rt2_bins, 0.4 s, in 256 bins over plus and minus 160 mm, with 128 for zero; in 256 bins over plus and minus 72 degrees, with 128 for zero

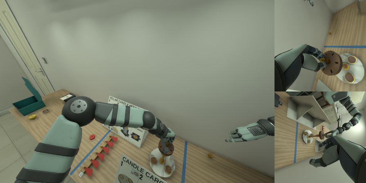R 443 -437 321, 35 11 -93, -28 96 1, 33, tips 13 7 104, 13 71 105, 5 36 62, -9 34 55. L 448 -136 241, -1 1 -100, -50 87 2, 10, tips 13 -28 104, 20 -51 105, 5 -51 105, -8 -34 53. Base. Camera 145 4 748, 85 7 -51, 8 -100 0

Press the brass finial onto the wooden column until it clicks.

0 128 128 128 128 128 128 148 128 128 128 128 128 128 128 128 128 128 128 128 128 128 130 128 128 128 255 128 128 128 128 128 128 128 128 128 128 128 127 128 128 128
